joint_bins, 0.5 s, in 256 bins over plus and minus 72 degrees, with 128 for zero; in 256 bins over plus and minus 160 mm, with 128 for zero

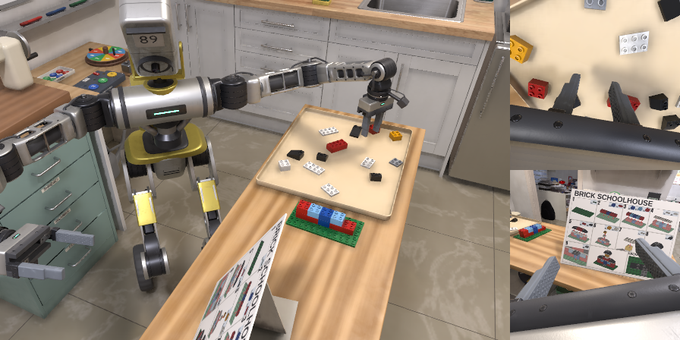R joints 94 46 -88 48 -9 66 -101, 640 -246 213, 40 91 -7, 87 -36 33, 110. L joints 96 103 -73 84 -94 112 -4, 246 628 82, 1 0 -100, 28 -96 0, 43. Torso joints 229. Base. Camera 1235 -91 818, -75 25 -61, 31 95 1

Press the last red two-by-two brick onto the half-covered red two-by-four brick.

128 128 129 128 127 128 128 255 93 143 141 107 138 111 82 99 128 128 128 128
